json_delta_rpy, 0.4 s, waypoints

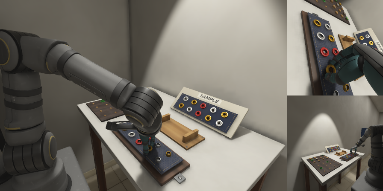R 342 -150 32, 0 0 -100, 76 65 0, 19, tips 12 23 104, 18 54 105, 3 54 105. Base. Camera 106 -458 359, 54 75 -38, 81 -58 0

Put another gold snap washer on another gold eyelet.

{"arm": {"position": {"x": 0.4, "y": 0.5, "z": -5.5}, "rotation": {"roll": -0.3, "pitch": 0.1, "yaw": -0.4}, "grip": 0.06, "thumb": {"thumb_x": 1.1, "thumb_y": 9.0, "thumb_z": -2.0}, "index": {"index_x": -0.7, "index_y": -5.9, "index_z": -1.6}, "middle": {"middle_x": 0.6, "middle_y": -1.8, "middle_z": -0.7}}, "base": {"forward": 0.0, "left": 0.1, "turn_left": 0.0}}
